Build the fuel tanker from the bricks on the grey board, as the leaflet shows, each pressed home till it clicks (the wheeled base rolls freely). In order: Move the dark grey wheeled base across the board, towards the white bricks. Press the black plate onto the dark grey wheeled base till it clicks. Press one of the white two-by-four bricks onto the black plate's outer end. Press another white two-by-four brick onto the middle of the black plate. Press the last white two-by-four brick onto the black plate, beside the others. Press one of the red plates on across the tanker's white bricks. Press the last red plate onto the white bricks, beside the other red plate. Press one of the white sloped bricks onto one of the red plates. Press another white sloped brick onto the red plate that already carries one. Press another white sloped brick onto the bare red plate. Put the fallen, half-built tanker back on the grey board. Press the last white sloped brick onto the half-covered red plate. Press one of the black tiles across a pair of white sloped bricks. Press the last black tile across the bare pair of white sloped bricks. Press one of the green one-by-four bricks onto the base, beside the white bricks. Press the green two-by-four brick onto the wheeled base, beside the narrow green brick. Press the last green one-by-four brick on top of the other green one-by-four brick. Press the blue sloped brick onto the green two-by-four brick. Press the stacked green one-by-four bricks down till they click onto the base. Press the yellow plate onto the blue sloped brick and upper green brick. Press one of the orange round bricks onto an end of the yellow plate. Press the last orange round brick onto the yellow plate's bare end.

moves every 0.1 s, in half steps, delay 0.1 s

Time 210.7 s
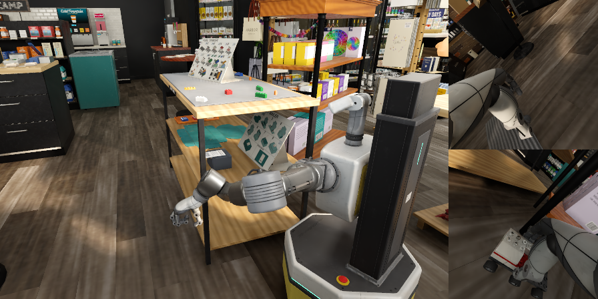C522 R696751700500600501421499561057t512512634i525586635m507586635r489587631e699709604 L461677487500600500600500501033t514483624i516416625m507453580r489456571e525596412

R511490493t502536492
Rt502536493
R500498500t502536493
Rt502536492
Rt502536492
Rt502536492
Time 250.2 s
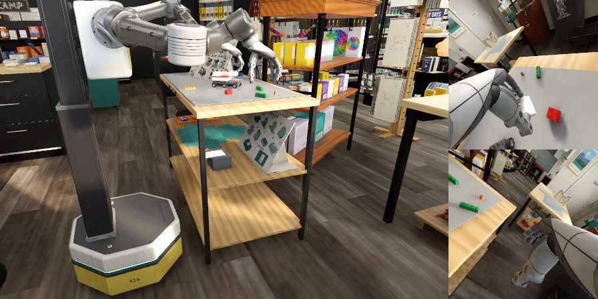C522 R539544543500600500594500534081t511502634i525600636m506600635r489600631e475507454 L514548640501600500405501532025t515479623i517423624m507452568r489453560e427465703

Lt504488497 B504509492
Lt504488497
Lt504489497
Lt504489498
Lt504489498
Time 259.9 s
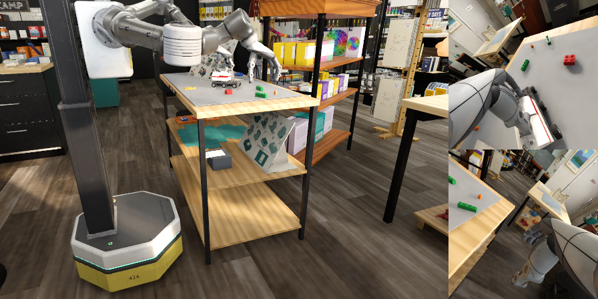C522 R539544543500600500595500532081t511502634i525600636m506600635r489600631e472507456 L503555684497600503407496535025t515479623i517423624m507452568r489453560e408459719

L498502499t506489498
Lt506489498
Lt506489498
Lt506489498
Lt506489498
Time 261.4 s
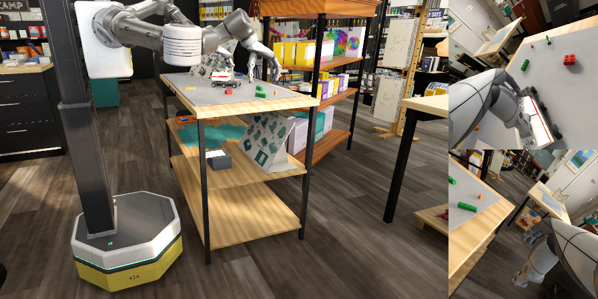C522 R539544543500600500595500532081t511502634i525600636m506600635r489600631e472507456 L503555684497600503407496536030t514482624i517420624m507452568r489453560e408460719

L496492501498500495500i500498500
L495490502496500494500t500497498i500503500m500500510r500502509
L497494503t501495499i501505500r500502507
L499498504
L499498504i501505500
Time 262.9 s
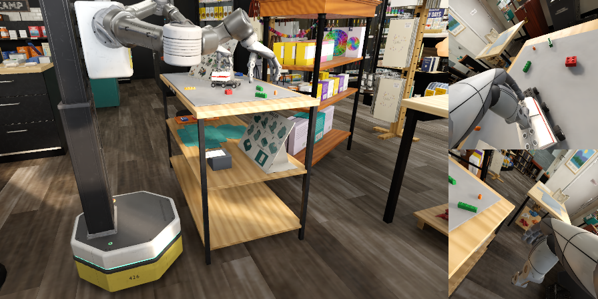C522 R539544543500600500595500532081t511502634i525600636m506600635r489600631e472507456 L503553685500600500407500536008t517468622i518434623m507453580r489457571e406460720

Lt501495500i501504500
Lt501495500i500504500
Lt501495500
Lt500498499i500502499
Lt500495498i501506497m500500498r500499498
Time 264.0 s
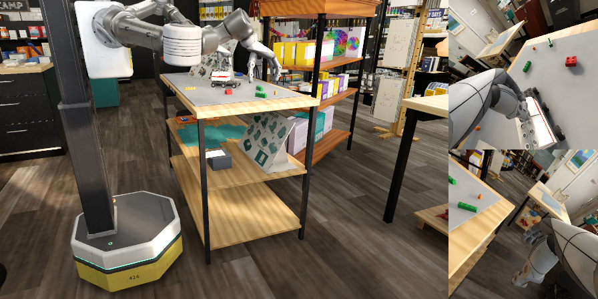C522 R539544543500600500595500532081t511502634i525600636m506600635r489600631e472507456 L503553685500600500407500536000t519456621i520443622m507453577r489456569e406460720

L491506501
L491508501m500500501
L496510501
L498516499t500502501
L500520500
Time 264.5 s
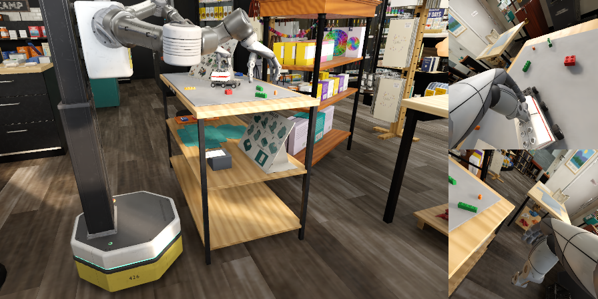C522 R539544543500600500595500532081t511502634i525600636m506600635r489600631e472507456 L502555685501600500407501536000t518458622i519440624m507453580r489456572e405462722

L497526501
L496530505
L496530505t499502502i499497502
L494536506t500501501i500500501r500500499
Lt500497500i501503500m500500497r500500497
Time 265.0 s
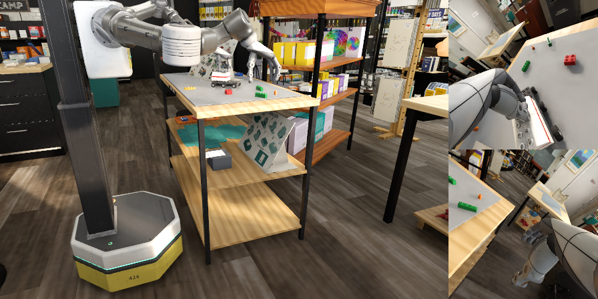C522 R539544542500600500595500532081t511502634i525600636m506600635r489600631e473507456 L502556684502600500407502536000t518458621i520442622m507453580r489456572e406464722

Lt500494499i501507498
L497532509t500494500m500500496r500500497
Lt500495500m500500497r500500497
Lt500495500m500500497r500500497
Lt500495500m500500497r500500497
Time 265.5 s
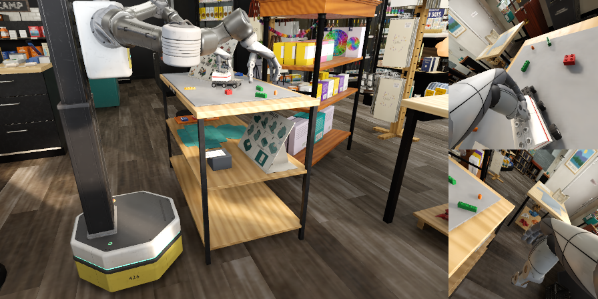C522 R539544542500600500595500532081t511502634i525600636m506600635r489600631e473507457 L502557684501600501407501536000t519455619i520444620m507453576r489456568e406464722

hold
Lt500495500m500500497r500499497
Lt500495500
L495524509t499497501i500502500m500500499r500500499
L496516505t499503502i499497502m500500502r500501505
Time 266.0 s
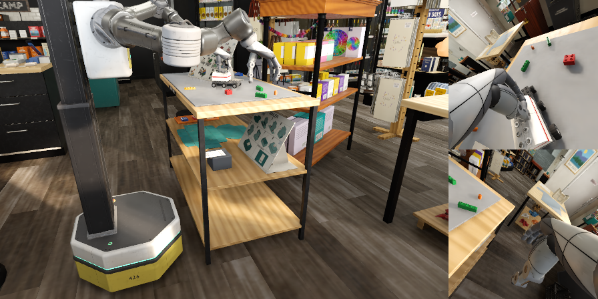C522 R539544542500600500595500532081t511502634i525600636m506600635r489600631e473507457 L502557684501600501407501536000t519455618i520444620m507453572r489455563e406464722

L497506503t499507503i499492503m499500508r500502507
L496496501t498508503r500501506
L496484501t498512504i498487504r500500504
L493474502t497515503i497485503m500500502e498474493
L478472509500506500500t498512501i498486501e487464494
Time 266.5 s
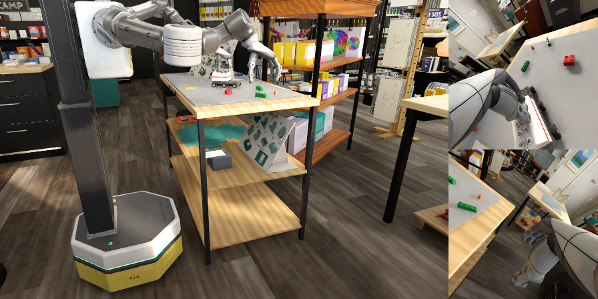C522 R539544543500600500595500532081t511502634i525600636m506600635r489600631e473507456 L502556684500600500407500536000t518461621i519438622m506453579r489457570e406463722

L458478517500512500500t499510500i499491499
L438488527500520500500i499495499e454480510
L423496535500526500500e441496518
L408506540499530502500
L398514543499530502500
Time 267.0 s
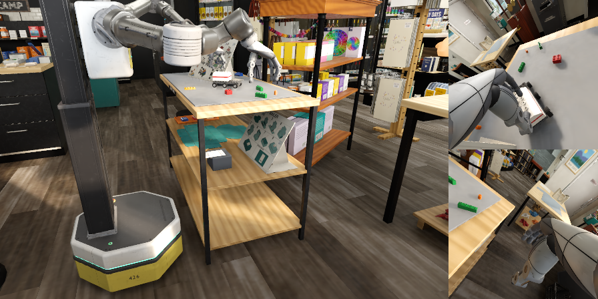C522 R539544543500600500595500532081t511502634i525600636m506600635r489600631e472507456 L490551689501600500412501548023t515477623i517421624m507453580r489457571e394457724

L394518544499530502500
L393524546501530503500
L393526546499530502500
L398530545499530502500
L408528540499530502500
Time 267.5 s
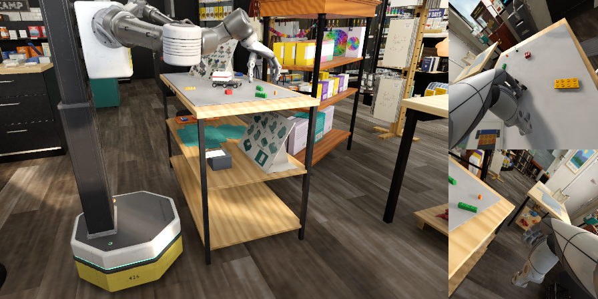C522 R539544543500600500595500532081t511502634i525600636m506600635r489600631e472507456 L463556702501600500428501570024t515477623i517421624m507453580r489457571e370463729

L418524535499530502500
L433520530501530503500
L445516525501530503500
L457514519499526502500
L468510514499520502500
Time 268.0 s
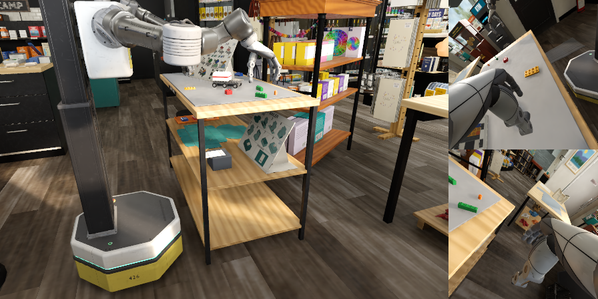C522 R539544543500600500595500532081t511502634i525600636m506600635r489600631e473507456 L444562710502600500447501585024t515477623i517421624m507453580r489457571e359466729

L481504506
L491500501501504503500
hold
hold
hold
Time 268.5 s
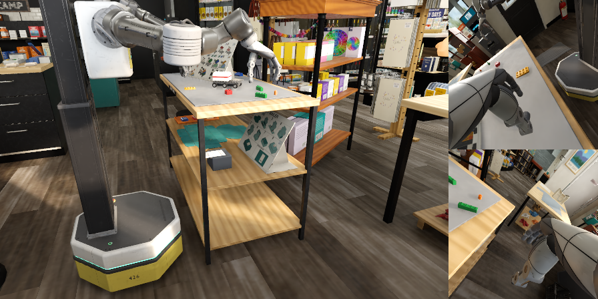C522 R539544543500600500595500532081t511502634i525600636m506600635r489600631e473507456 L438564713501600500458500591024t515477623i517421624m507453580r489457571e358467729

B501504500
B502513500
B503524499
B505534498
B506543498
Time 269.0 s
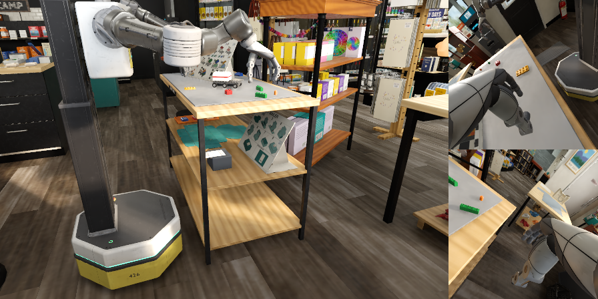C522 R539544545500600501595500532081t511502634i525600636m506600635r489600631e471507461 L438563715500600501458500591024t515477623i517421624m507453580r489457571e358467734

B507550499
B508557498
B510562498
B510566498
B510567498
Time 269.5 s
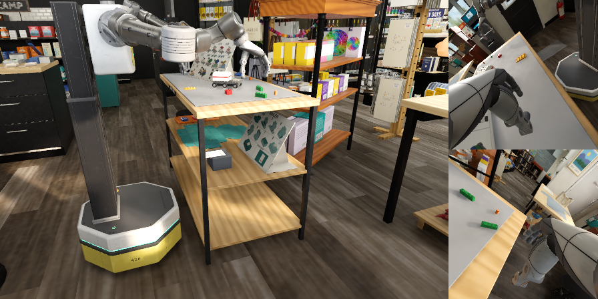C522 R533544574500600500595500531081t511502634i525600636m506600635r489600631e465507488 L434564745500600500459500591024t515477623i517421624m507453580r489457571e354467762

B510568497
B510567498
B509564498
B509559498
B508554498
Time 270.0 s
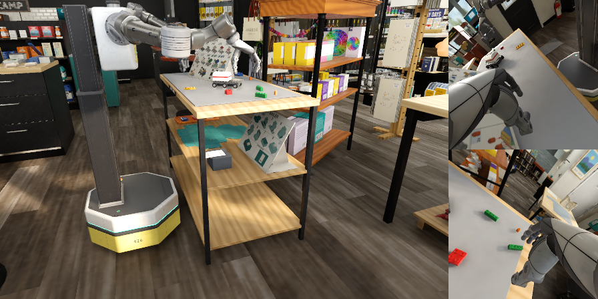C522 R526544609500600500595500530081t511502634i525600636m506600635r489600631e458507523 L428564781500600500460500592024t515477623i517421624m507453580r489457571e349467798

B507547498
B505539499
B504529499
B503519499
B502509500
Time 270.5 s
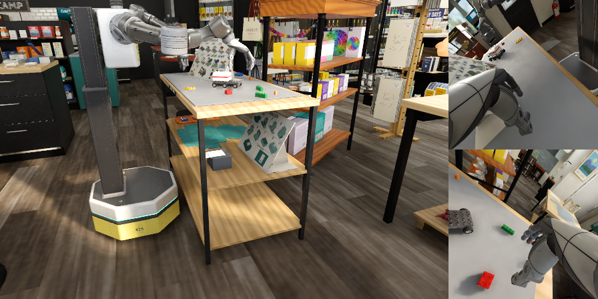C522 R522544632500600500595500530081t511502634i525600636m506600635r489600631e453507546 L425564804500600500460500592024t515477623i517421624m507453580r489457571e345467821

hold
hold
hold
hold
hold
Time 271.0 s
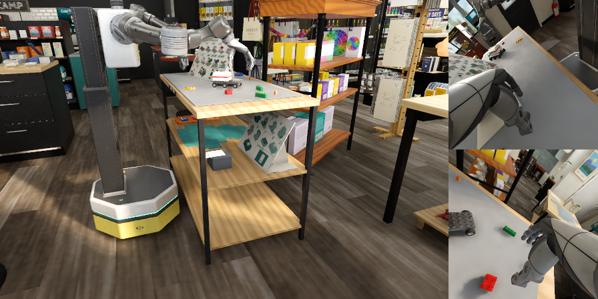C522 R522544633500600500595500530081t511502634i525600636m506600635r489600631e453507548 L425564805500600500460500592024t515477623i517421624m507453580r489457571e345467823

hold
hold
hold
L501498509
L503498522
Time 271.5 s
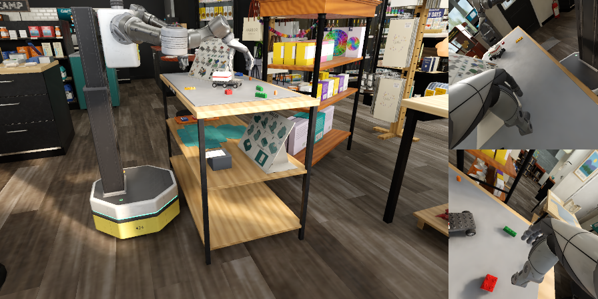C522 R522544633500600500595500530081t511502634i525600636m506600635r489600631e453507548 L425564806500600500460500592024t515477623i517421624m507453580r489457571e345467823

L504496535
L506496546
L513496559
L520496567
L539496567
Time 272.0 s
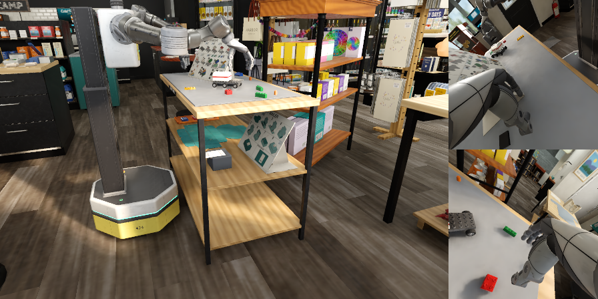C522 R522544633500600500595500530081t511502634i525600636m506600635r489600631e453507548 L427564816500600500460500592024t515477623i517421624m507453580r489457571e348468824

L561494559
L571494540e584520501
L572496523e581516496
L563498512
L550502508
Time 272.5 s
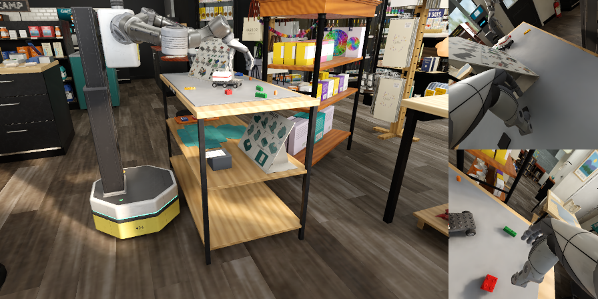C522 R522544633500600500595500530081t511502634i525600636m506600635r489600631e453507548 L443563830500600499460501592024t515477623i517421624m507453580r489457571e366473825

L530510503
L512516502
L502512501
hold
L499498497500498500500
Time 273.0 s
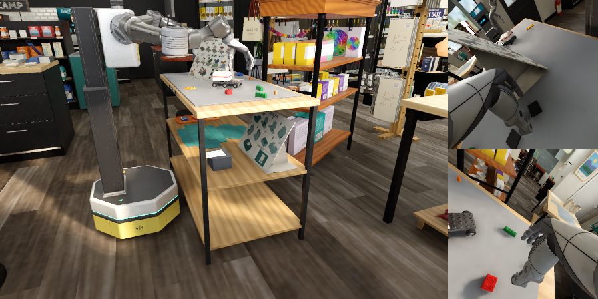C522 R522544633500600500595500530081t511502634i525600636m506600635r489600631e453507548 L451566832500600500460500592024t515477623i517421624m507453580r489457571e374477824

hold
hold
L496508499
L496520501
L496528501502502501500
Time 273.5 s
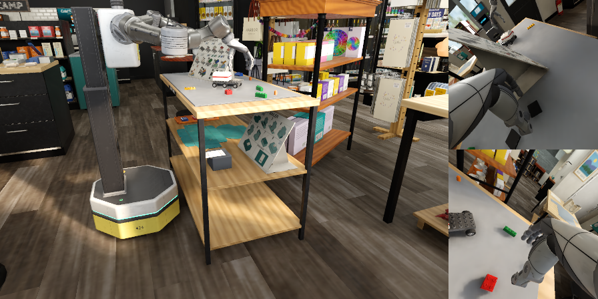C522 R522544633500600500595500530081t511502634i525600636m506600635r489600631e453507548 L450567831500600500460500591024t515477623i517421624m507453580r489457571e374477824

L498532499
L499528497501502498500
L498520499t500497500i500502500
L496510499t501494500i501505500
L499504497t501491500i501509500
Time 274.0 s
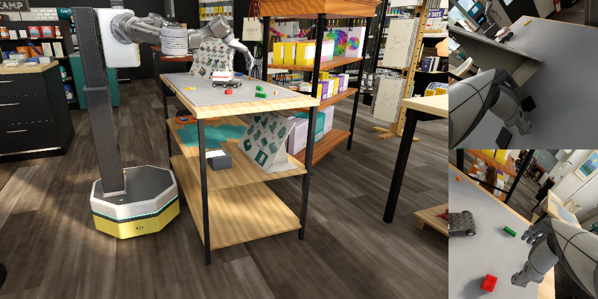C522 R522544633500600500595500530081t511502634i525600636m506600635r489600631e453507548 L450574832500600500461500592023t515477623i517421624m507453580r489457571e376481824

L499500497t502489500i501510500
Lt501495500i501505500
Lt500498499i500501499
Lt501496498i501504498m500500499r500500499
Lt501494498i501505498m500500497r500500497
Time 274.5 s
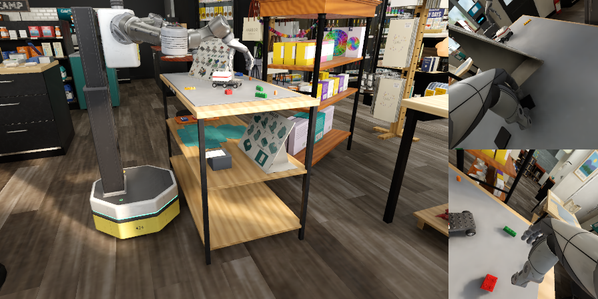C522 R522544633500600500595500530081t511502634i525600636m506600635r489600631e453507548 L450575832500600500461500592012t516469623i518429624m507453580r489457571e376482824

Li501506498m500500496
Lt501493498i501507498r500500497
L498490499t501492498m500500497r500500497
L495480496t501491497i501508497m500500497r500500497
L482474492500502500500
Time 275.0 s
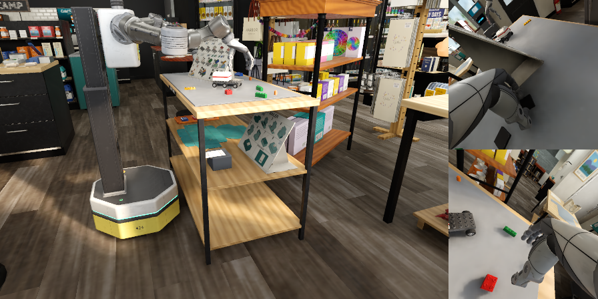C522 R522544633500600500595500530081t511502634i525600636m506600635r489600631e453507548 L450575832500600500461500592012t516469623i518429624m507453576r489457567e376482824

L466476487500506500500t501491497i501509496m500500497r500499497
L451480482500508500500
L438486476500510500500t501491498i501509497m500500497r500499497
L423488471500510500500e442474503
L412488468500512500500t501491498m500499497r500499498e435472500
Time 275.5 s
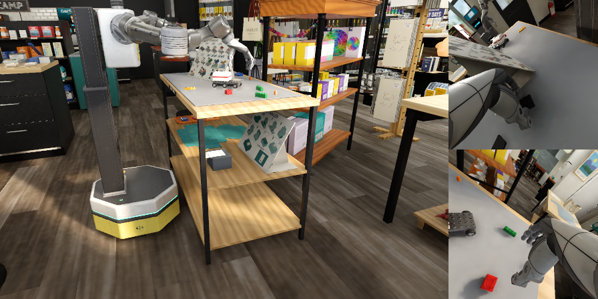C522 R522544633500600500595500530081t511502634i525600636m506600635r489600631e453507548 L442570829501600501465500594012t516469622i518428624m507453572r489456563e365476825

L401488462499512502500e425474497
L393488460499512502500e416472492
L386486455497510501500t501491497m500499499r500498499
L389484448497510501500
L407482428497512501500
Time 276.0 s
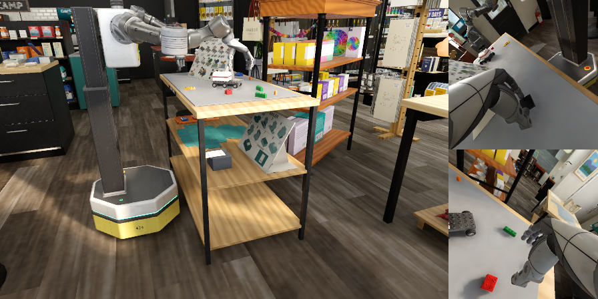C522 R522544633500600500595500530081t511502634i525600636m506600635r489600631e453507548 L414567818501600501476499597012t516469623i518428624m507452568r489454561e342468823

L439480407499512502500
L491482396499512502500
L538484395498510499500
L566486397497510501500
L578486401497512501500
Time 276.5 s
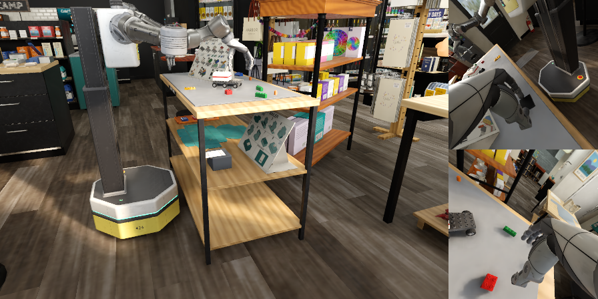C522 R521544633500600500595500530081t511502634i525600636m506600635r489600631e453507548 L405562795501600501486499599013t516469623i518428624m507451568r489453560e332465821

L581486404498512499500e598510516
L581486404499510497500
L581484404499510497500
L581486404498510499500
L581486404498512499500
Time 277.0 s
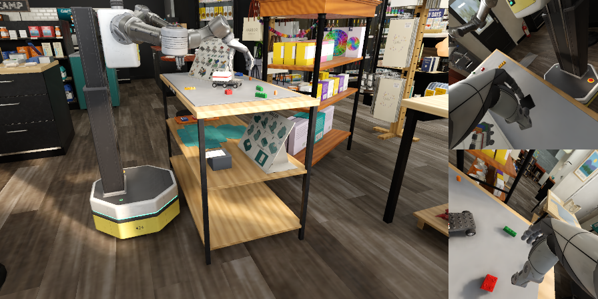C522 R522544633500600500595500530081t511502634i525600636m506600635r489600631e453507548 L426559769500600501496499600013t516469623i518428624m507451568r489453560e358468824

L580486406499512497500e625504477
L580486406499510497500
L583486405501510498500
L581486404499510497500
L581486404499510497500e614510444
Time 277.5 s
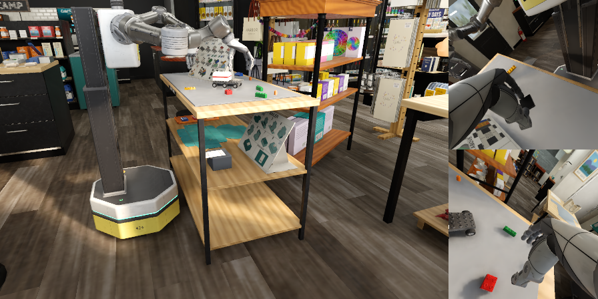C522 R522544633500600500595500530081t511502634i525600636m506600635r489600631e453507548 L448556744500600501507499600013t516469623i518428624m507451568r489453560e390470818

L582486407499510497500e611506435
L580486406499512497500e605510428
L580486406499512497500e598516422
L577486409499510497500e591518418
L571488416501510498500e581516417
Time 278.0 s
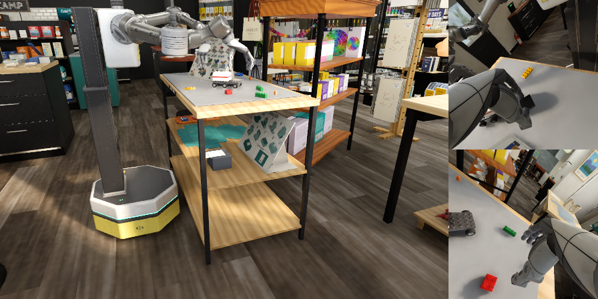C522 R522544633500600500595500530081t511502634i525600636m506600635r489600631e453507548 L470552718500600500518500598013t516469623i518428624m507451568r489453560e419473800

L566488425499510497500e569520421
L557490434498510499500e560522425
L547490444498510499500
L540494454499510497500
L531502464499510497500
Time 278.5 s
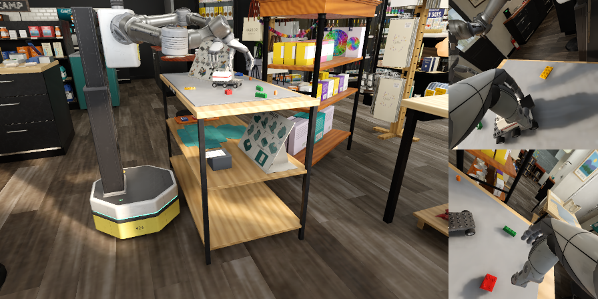C522 R522544633500600500595500530081t511502634i525600636m506600635r489600631e453507548 L487550698499600500527500596013t516469623i518428624m507451568r489453560e436477780

L517512478501510498500t501491497
L507516490501508498500t501491497
L501510498t501491497
Lt500491497
Lt500491497
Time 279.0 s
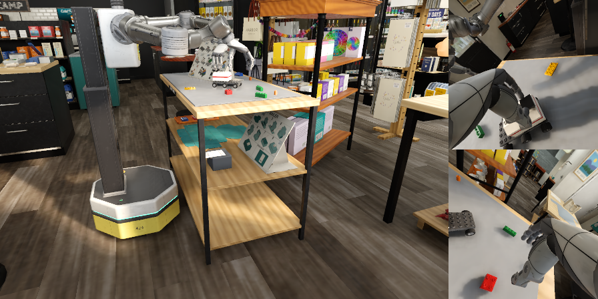C522 R522544633500600500595500530081t511502634i525600636m506600635r489600631e453507548 L492552693500600500534500594013t516469623i518428624m507451568r489453560e441481772

Lt500491497
Lt500491497
Lt500491497
Lt500491497
L497498503t500491497
Lt500491497
Lt500491497
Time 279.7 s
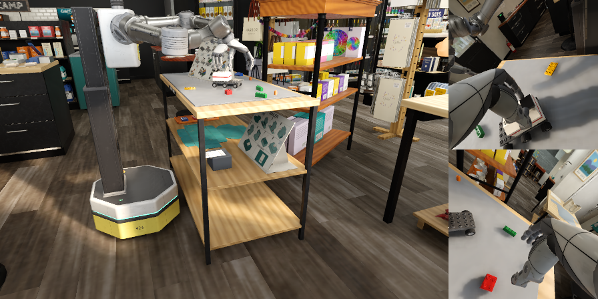C522 R522544633500600500595500530081t511502634i525600636m506600635r489600631e453507548 L492553693500600500534500594013t516469623i518428624m507451568r489453560e441481772

Lt500491497
Lt500492498
L498498499500502500500t500492498
L501496498498506499500t500491498
L503498497498506499500t500491497i502509496
Lt500491497
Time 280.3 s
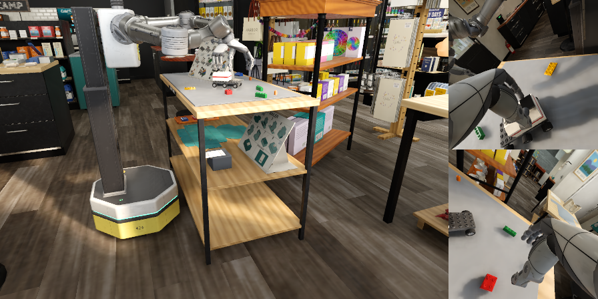C522 R522544633500600500595500530081t511502634i525600636m506600635r489600631e453507548 L492552692500600499537501593013t516469623i518429624m507451568r489453560e441482772

L497502501t500491497
L497502503t500491497
L497504503t500491497
L497504501t500491497
Lt500491497
